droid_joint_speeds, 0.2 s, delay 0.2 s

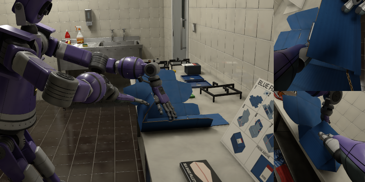R joints 84 52 -94 122 26 -48 60, 452 -76 941, 15 9 -98, 84 52 17, 29, tips 55 104 75, 27 143 97, 5 153 102, -18 146 96. L joints 80 9 -54 42 56 -73 -23, 603 88 888, -23 26 -94, -64 68 35, 29, tips 56 -104 74, 27 -143 96, 4 -153 102, -18 -145 97. Torso joints 494. Base. Camera 413 -1324 1420, 7 96 -28, 100 -8 -4

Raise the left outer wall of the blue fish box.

[0.10, 0.34, -0.14, 0.34, 0.23, 0.11, -0.44, 0.69, 0.000, 0.000, 0.000, 0.000, 0.000, 0.000, 0.000, 0.000, 0.000, 0.000, 0.000, 0.000, 0.00, -0.01, 0.00, -0.02, 0.00, 0.01, -0.01, 0.85, 0.000, 0.000, 0.000, 0.000, 0.000, 0.000, 0.000, 0.000, 0.000, 0.000, 0.000, 0.000, 0.001, 0.000, 0.000, 0.00]
